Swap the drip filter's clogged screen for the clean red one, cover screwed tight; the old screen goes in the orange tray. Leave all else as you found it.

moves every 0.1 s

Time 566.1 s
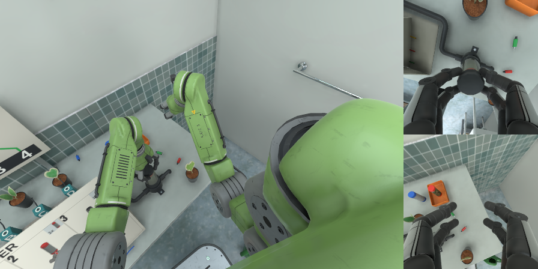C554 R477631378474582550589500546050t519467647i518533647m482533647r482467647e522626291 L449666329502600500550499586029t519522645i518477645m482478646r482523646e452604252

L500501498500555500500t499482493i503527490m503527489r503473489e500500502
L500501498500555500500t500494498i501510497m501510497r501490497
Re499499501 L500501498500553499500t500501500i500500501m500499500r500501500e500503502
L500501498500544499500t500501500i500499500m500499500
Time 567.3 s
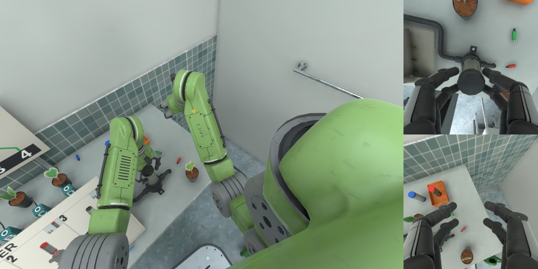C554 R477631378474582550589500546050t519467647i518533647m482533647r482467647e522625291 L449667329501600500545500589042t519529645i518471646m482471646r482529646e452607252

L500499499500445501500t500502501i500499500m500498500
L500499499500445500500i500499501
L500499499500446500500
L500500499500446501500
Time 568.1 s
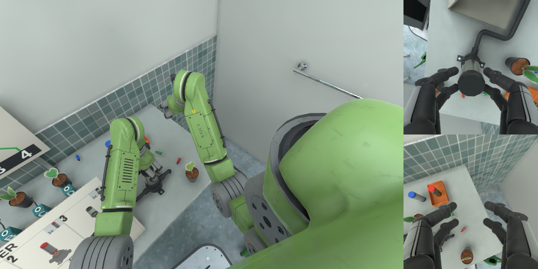C554 R477631378474582550589500546050t519467647i518533647m482533647r482467647e522625291 L449667329500600500407500536045t519530646i518470647m482470646r482531647e452614252

L500499499500445500500
L500499499500445500500
L500499499500446500500
L499499499500445500500
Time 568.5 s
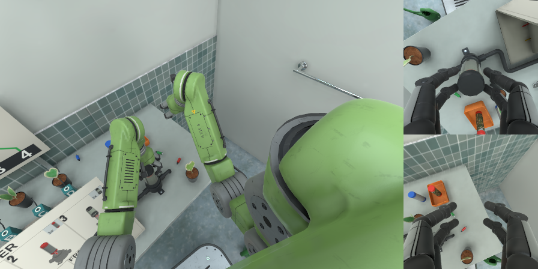C554 R477631378474582550589500546050t519467647i518533647m482533647r482467647e522625291 L449667329500600500411500455045t519530646i518470647m482470646r482531647e452618253

L500500498500445500500
L500500498500445500500
L500500498500446500500
L499499499500445500500
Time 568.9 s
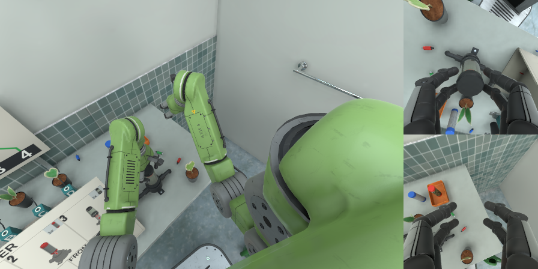C554 R477631378474582550589500546050t519467647i518533647m482533647r482467647e522625291 L449667329500600500473500404045t519530646i518470647m482470646r482531647e452622253

L500499499500447500500t500498501i500503500m500502501r500497500
L500499499500457500500t500492501i500506500m500507501r500491500
L500499499500469500500t500490500m500510500r500493500
L500499499500484500500t500494500i500506500m500505500r500494500
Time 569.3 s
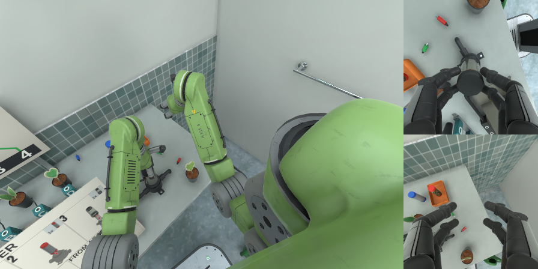C554 R477631378474582550589500546050t519467647i518533647m482533647r482467647e522625291 L449667329500600500531500405034t519524647i518474647m482474647r482525647e452624254

L500499498500495500500t499497499i500502499r500498499
Lt499488496i500516495m500516495r500483495
Lt500478491i500529488m500530488r500471488
L500499499500502500500t500474489i500535484m500537483r500466484
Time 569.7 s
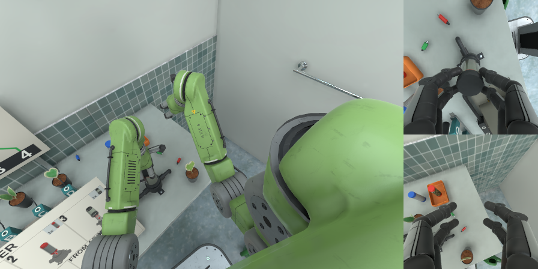C554 R477631378474582550589500546050t519467647i518533647m482533647r482467647e522625291 L449667329500600499532499405030t519522646i518476646m482475647r482522646e452625254

L500499499500512500500t500476490i500533485m500535484r500468485
L500499499500524500500t499477490i500532486m500533485r500469486
L500499498500538500500t499478491i500531487m500532486r500470486
L500499498501549499500t499479491i500530487m500531486r500471487
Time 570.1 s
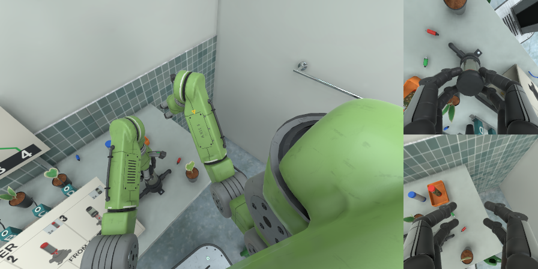C554 R477631378474582550589500546050t519467647i518533647m482533647r482467647e522625291 L449667329500600499488499401029t519522646i518476646m482476646r482522646e452623254

L500499499500554499500m500530487
L500499499500555500500i500529488
L500499498501555500500
L501499498500555499500
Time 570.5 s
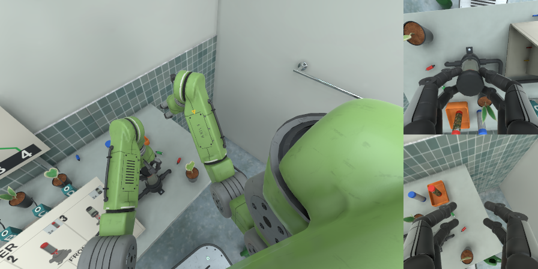C554 R477631378474582550589500546050t519467647i518533647m482533647r482467647e522625291 L449667329500600500418500442029t519521646i518476646m482476646r482522646e452621253

L501499499500555500500
L501499498500555500500
L501499498500555499500
L501499498500555499500
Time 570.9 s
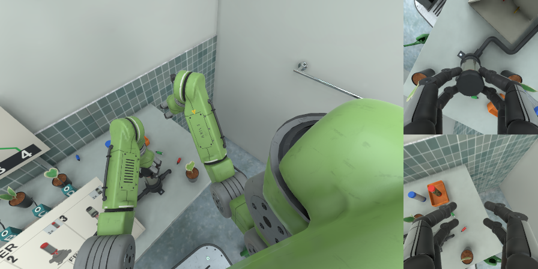C554 R477631378474582550589500546050t519467647i518533647m482533647r482467647e522625290 L449667329500600499402500522029t519522646i518476646m482476646r482522646e452618253

L501499498500555500500
L501499498500555500500
L501499497500555499500
L501499497500555499500i500530487m500531486
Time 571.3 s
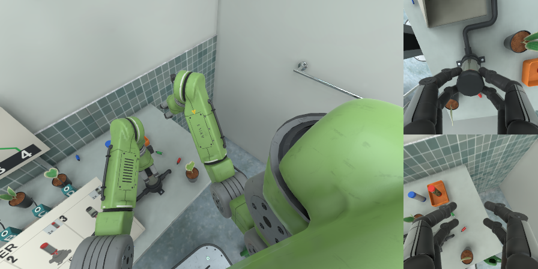C554 R477631378474582550589500546050t519467647i518533647m482533647r482467647e522625290 L449667329500600500451500587029t519522646i518477646m482476646r482522646e452615252

L501499497500554499500
L501499497500555500500
L501499497500555500500
L500499497500555499500
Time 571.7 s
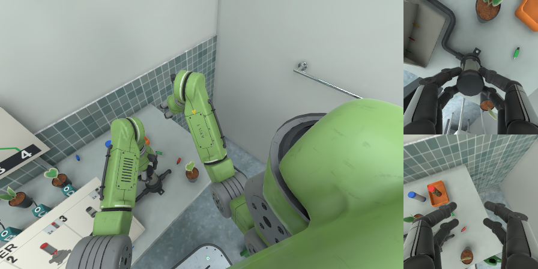C554 R477631378474582550589500546050t519467647i518533647m482533647r482467647e522625290 L449667329500600500532500595029t519522646i518477646m482476646r482522646e452612251

L500499497500555499500
L500499497500555500500t499483494i500523491m500524491r500477491
L500499497500555500500t500494498i500508498m500509498r500492498
L500499497500553500500t500501500i500499500m500499500r500501500
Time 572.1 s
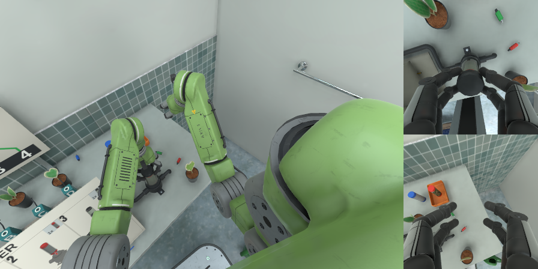C554 R477631378474582550589500546050t519467647i518533647m482533647r482467647e522625290 L449667329500600500591500541031t520523646i518476646m482476647r482523647e452609251

L500499497500543500500t500501500i500499500m500499500r500501500
Re499501501 L500499498500529500500t500501500i500499500m500498500r500501500e500488502
L500499498500505500500t500502500i500499500m500498500r500501500
L500499498500482500500t499506500i500495500m500495500r500505500
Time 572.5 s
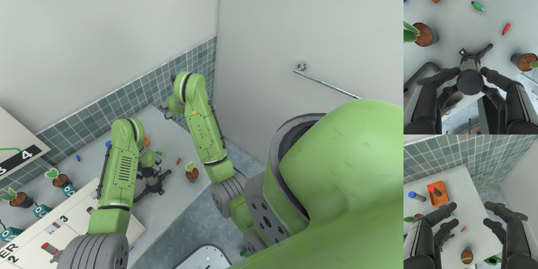C554 R477632378474582550589500546050t519467647i518533647m482533647r482467647e522626291 L449668329500600500599500515036t520525647i518473647m482473647r482525647e452606251

L499500498500463500500t499508500i500494500m500494500r500506500
L499500499500450500500t499505500i500494500m500497500
L500499499500445500500i500498500
L500499499500445500500i500501500
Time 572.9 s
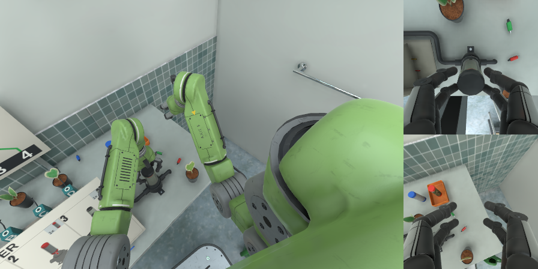C554 R477632378474582550589500546050t519467647i518533647m482533647r482467647e522626291 L449668329500600500562500578048t519531647i518468647m482469647r482531647e452609251

L500500499500446500500
L500500498499445500500
L500499498499445500500
L500499499500446501500
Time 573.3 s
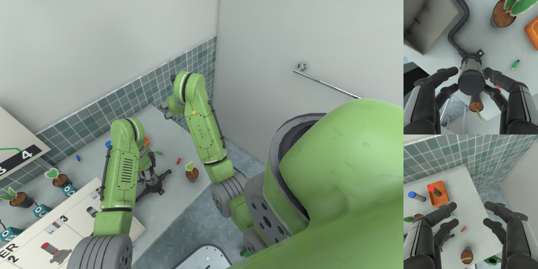C554 R477632378474582550589500546050t519467647i518533647m482533647r482467647e522626291 L449668329501600500484501599046t519531647i518469647m482469647r482531647e452613252

L500499499500445501500
L500499499500445500500
Re500501501 L499500498500445500500e499503502
L500500498500446500500
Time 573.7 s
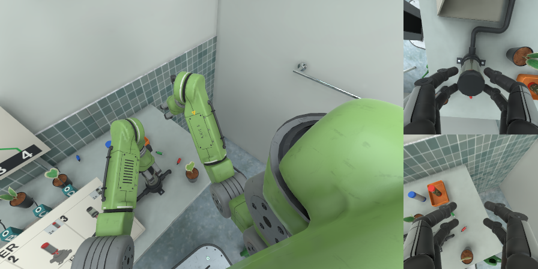C554 R477632378474582550589500546050t519467647i518533647m482533647r482467647e522627291 L449668329500600500416500554046t519531647i518469647m482469647r482531647e452616252

L500499499500445500500
L500499499500445500500
L500499499499445500500
L500500498499445500500
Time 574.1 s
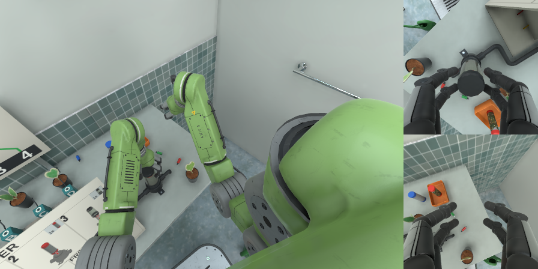C554 R477632378474582550589500546050t519467647i518533647m482533647r482467647e522627291 L449668329501600499403500474046t519531647i518469647m482469647r482531647e452619253

L500499499500446501500
L500500499500446501500
L500499499500446500500
L500499498500445500500
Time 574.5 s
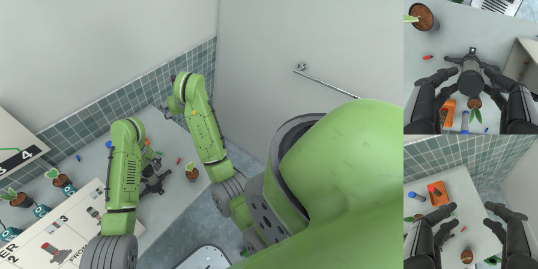C554 R477632378474582550589500546050t519467647i518533647m482533647r482467647e521627291 L449668329500600499454499411046t519531647i518469647m482469647r482531647e452623254

L500499498500445500500
L499499499500447500500t500497500i500503500m500504500r500497500
L499500499500457500500t500491500i500509500m500509500r500491500
L500499499500469500500t500497499i500504499m500504499r500496499
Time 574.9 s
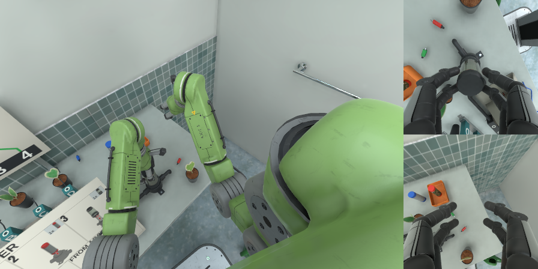C554 R477632378474582550589500546050t519467647i518533647m482533647r482467647e522627291 L449668329501600499523499403037t519526647i518473647m482473647r482526647e452626254

L500499498500484500500t500488497i500517495m500517495r500483495
L500499498500495500500t500481493i500528489m500529488r500472489
Lt500474489i500537482m500539481r500463482
Lm500537482r500465483
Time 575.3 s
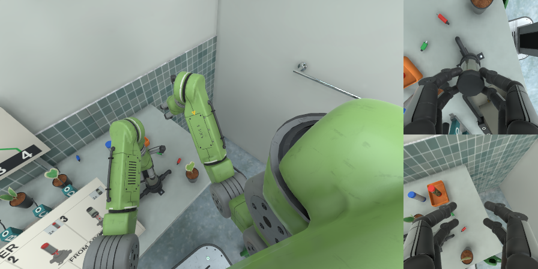C554 R477632378474582550589500546050t519467647i518533647m482533647r482467647e522627291 L449669328501600499532499405029t519522645i518477645m482477646r482522645e452626254

L500498498501502500500t499478490
L500498498501511500500
L500498498500524500500
L500498498500539500500
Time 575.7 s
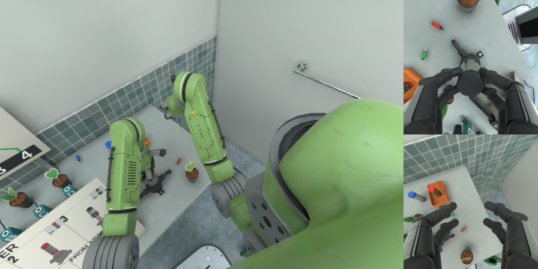C554 R477632378474582550589500546050t519467647i518533647m482533647r482467647e522627291 L449669328500600499507499400029t519522645i518477645m482477646r482522645e452626254

L500498498500549500500
L500498498500553500500
L500498498501555499500
L501498498501556499500
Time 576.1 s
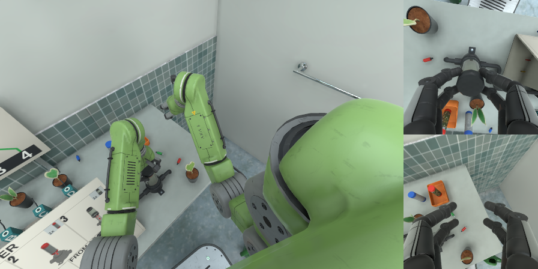C554 R477632378474582550589500546050t519467647i518533647m482533647r482467647e522627290 L449669328500600500432500426029t519522645i518477645m482477646r482522645e452624253

L501498498500555500500
L501498498500555500500
L501498498500555499500
L501498498500555499500
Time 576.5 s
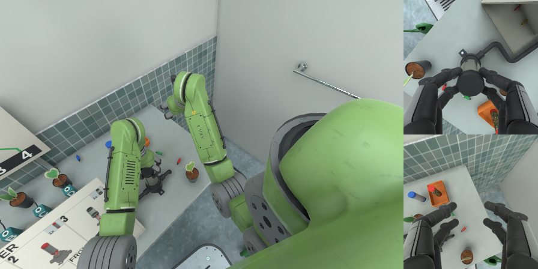C554 R477632378474582550589500546050t519467647i518533647m482533647r482467647e522627290 L449669329500600499400500501029t519522645i518477645m482477646r482522645e452621253

L501498498500555499500
L501498498500555499500
L500498498500555499500
L500498497500555500500
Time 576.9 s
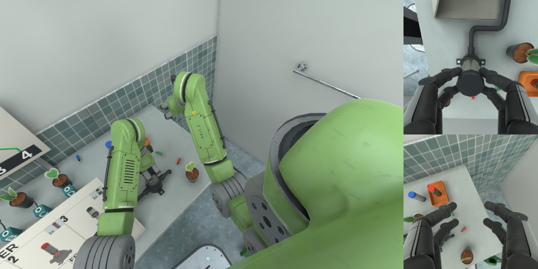C554 R477632378474582550589500546050t519467647i518533647m482533647r482467647e522627291 L449669329500600499434501575029t519522645i518477645m482477646r482522645e452618252

L501498497500554500500
L500498498500555499500
L500498498500555499500
L500498497500555499500
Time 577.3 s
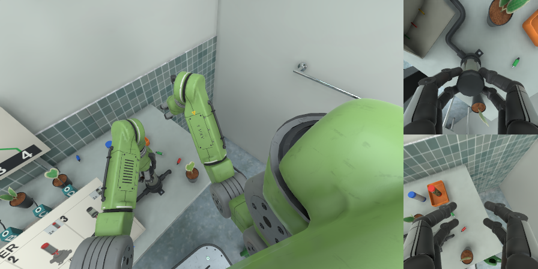C554 R477632378474582550589500546050t519467647i518533647m482533647r482467647e522627291 L449669329500600500511500599029t519522645i518477645m482477646r482522645e452615252

L500498498500555500500
L500498498500555500500
L500498497500554500500t499483494i501527489m501527489r501473489
L500498498500554500500t500494498i500510497m500510497r500490497
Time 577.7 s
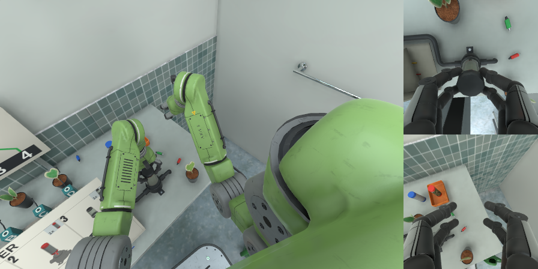C554 R477632378474582550589500546050t519467647i518533647m482533647r482467647e522627291 L449669329500600500581500559029t519522645i518477646m482477646r482523645e452612251

L500498498500553500500t500501500i500499500m500499500r500501500
L500499498500544500500t500501500i500499500m500499500r500501500
L500499498500529500500t500501500i500499500m500499500r500501500
L500499498500505500500t500502500i500499500m500499500r500501500
